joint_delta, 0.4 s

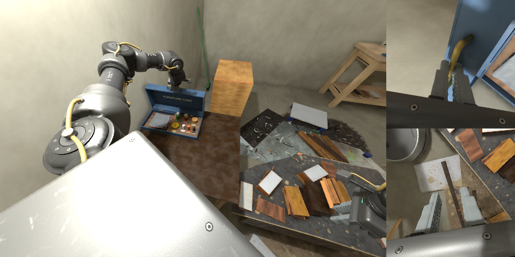R joints 108 33 -113 121 -71 6 -94, 452 -231 293, 0 -1 -100, 100 0 0, 29. L joints 96 62 -114 77 -60 -35 48, 585 691 274, 34 60 -73, -68 -38 -63, 8. Torso joints 874. Head 44 50. Camera 106 54 765, 46 45 -77, 69 -72 0

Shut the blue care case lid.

R500500500499500500500500 L504523509572445475557498 E499500
